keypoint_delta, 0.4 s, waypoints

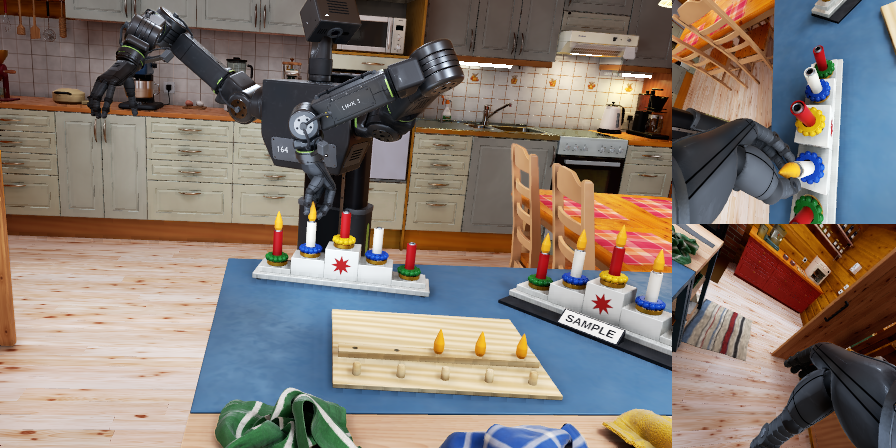R -482 144 1354, 0 100 0, -42 0 -91, 81, tips 13 -10 103, 18 89 104, 3 90 105, -11 90 102, -24 88 86. L -29 325 1269, -28 93 -24, -71 -37 -60, 15, tips 12 -24 104, 20 -52 105, 5 -51 104, -9 -36 47, -18 -35 43. Base. Camera 480, 2 26 96, 100 -7 0

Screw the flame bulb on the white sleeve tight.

R500500500500500500500500500 L472500515568495449534504491t501505499i500494500m500492500r500500502l501501502
